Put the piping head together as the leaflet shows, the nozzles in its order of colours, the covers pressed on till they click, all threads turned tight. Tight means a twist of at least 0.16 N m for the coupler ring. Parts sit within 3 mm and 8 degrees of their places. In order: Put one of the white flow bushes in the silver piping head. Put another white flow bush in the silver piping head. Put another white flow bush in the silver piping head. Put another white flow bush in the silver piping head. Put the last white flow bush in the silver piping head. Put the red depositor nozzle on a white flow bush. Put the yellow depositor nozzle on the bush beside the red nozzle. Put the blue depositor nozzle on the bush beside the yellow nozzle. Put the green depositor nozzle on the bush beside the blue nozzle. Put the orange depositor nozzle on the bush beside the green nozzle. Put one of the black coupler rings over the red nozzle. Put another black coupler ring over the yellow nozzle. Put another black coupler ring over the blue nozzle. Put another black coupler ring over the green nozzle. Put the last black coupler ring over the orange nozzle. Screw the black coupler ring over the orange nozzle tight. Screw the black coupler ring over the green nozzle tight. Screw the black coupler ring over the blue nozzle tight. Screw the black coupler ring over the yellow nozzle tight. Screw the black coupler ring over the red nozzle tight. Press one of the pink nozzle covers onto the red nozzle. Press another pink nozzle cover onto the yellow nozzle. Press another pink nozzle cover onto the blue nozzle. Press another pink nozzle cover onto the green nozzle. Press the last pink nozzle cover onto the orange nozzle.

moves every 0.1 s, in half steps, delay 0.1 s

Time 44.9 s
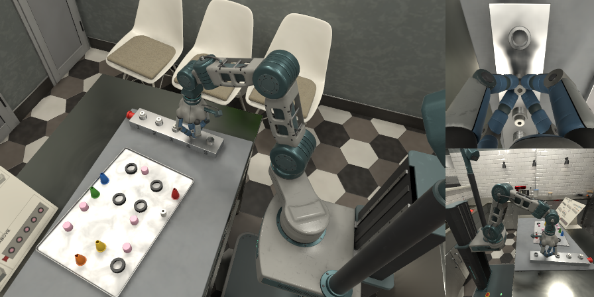C553 R485729448500600500407500463014t500484657i516500657m500517657r483500657e541632415

Rt500504498i493501497m500493497r506501497
R500500500t500500501i500500501m500501500r499500500
R500498500t500498500i502500500m500502500r498500500
R500496500t500496500i504500500m500504500r496500500
R500492500t500490499i509500499m500508500r491500500
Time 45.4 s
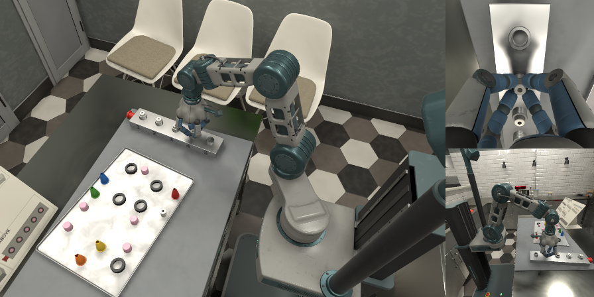C553 R485729448500600500407500463018t500483658i518500658m500519658r481500657e541632415

R498486497r492500500
R495476482t500495500m500505500r496500501
R489466460i502500500r499500500
R481470423
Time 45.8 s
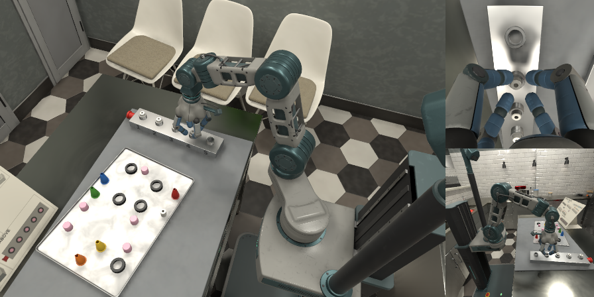C553 R484724445500600500407500463033t500474657i526500657m500526658r474500657e542631413

R472482391
R469492377
R467496374
R466498372
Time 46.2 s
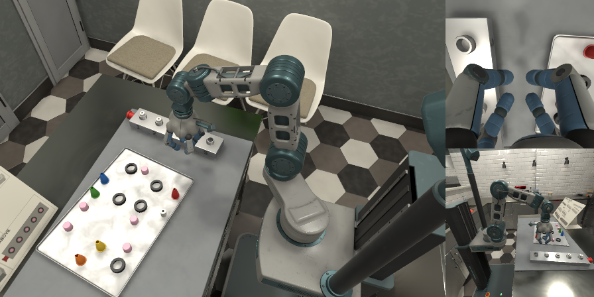C553 R479721422500600500407500463033t500474658i526500657m500526658r474500657e543628404

R466500372
R466502372
R466502372e466504469
R468502376
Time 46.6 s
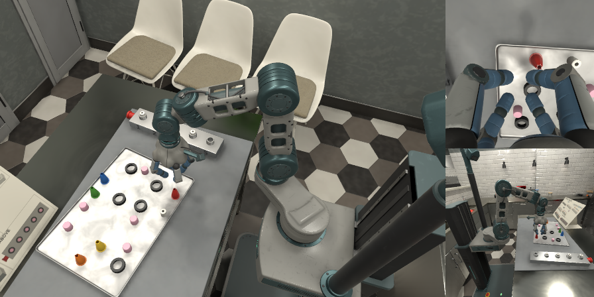C553 R471721394500600501407500463034t500474658i526500657m500526658r474500657e539628396

R471506385
R477514412
R484520444
R493514476
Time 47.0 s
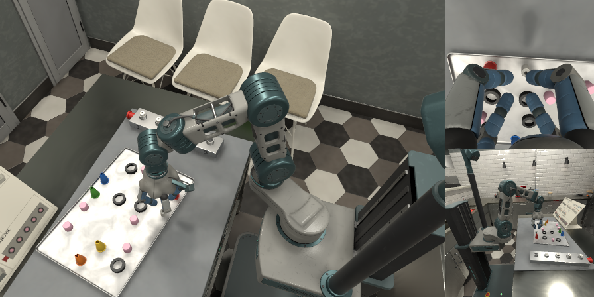C553 R465723372500600501407500463034t500474658i526500657m500526658r474500657e531629388

hold
hold
hold
hold
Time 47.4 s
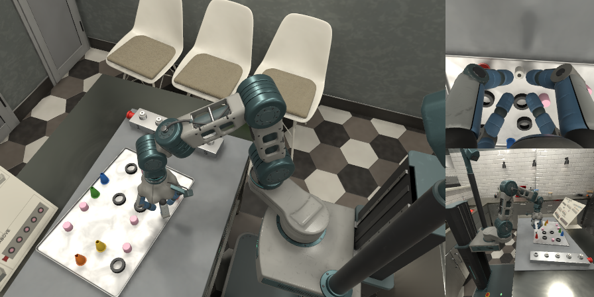C553 R465724370500600500407500463034t500474658i526500657m500526658r474500657e529629387

R501522502
R501546502
R500554500
R500546500t500505500i495500500m500495500r504500500
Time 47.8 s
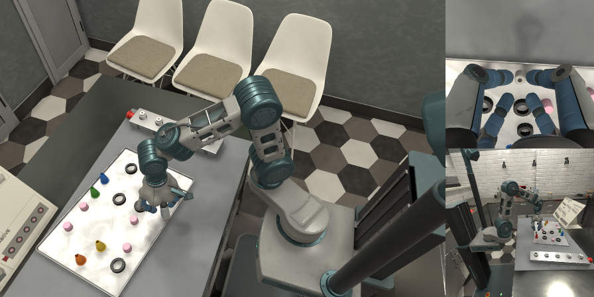C553 R465731370500600500407500463033t500474658i526500657m500526658r474500657e527630386

R500530500
R500514500t500505500i495500500m500495500r504500500
Rt500506500i495500500m500495500r504500500
R500502500t500505500i495500500m500495500r504500500
